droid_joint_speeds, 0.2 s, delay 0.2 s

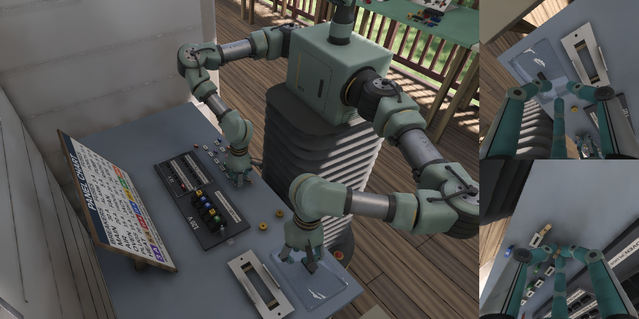R joints 92 9 -122 115 -122 71 -98, 358 -10 21, -1 0 -100, 99 14 -1, 2, tips 0 -11 146, 7 6 144, -6 6 144. L joints 88 74 -89 116 -126 108 11, 403 398 160, 0 0 -100, 100 7 0, 27, tips 0 22 147, 19 -11 147, -19 -11 147. Torso joints 383. Base. Camera 726 704 901, -33 -64 -69, -89 46 -1

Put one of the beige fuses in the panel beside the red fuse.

[0.08, 0.24, 0.24, -0.04, 0.18, 0.21, 0.64, 1.00, 0.000, 0.000, 0.000, 0.000, 0.000, 0.000, 0.000, 0.000, 0.000, 0.00, 0.00, 0.00, 0.00, 0.00, 0.00, 0.00, 0.81, 0.000, 0.000, 0.000, 0.000, 0.000, 0.000, 0.000, 0.000, 0.000, 0.000, 0.000, 0.000, 0.00]
